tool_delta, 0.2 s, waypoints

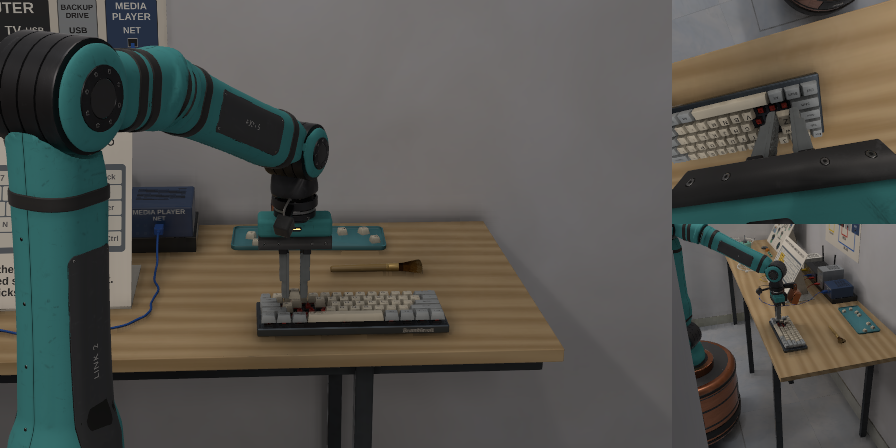R -55 660 1604, 0 100 0, -100 0 -8, 17. Base. Camera 1486, 0 33 95, 100 -1 0

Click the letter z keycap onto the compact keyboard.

R500501506500500500495 B500500500
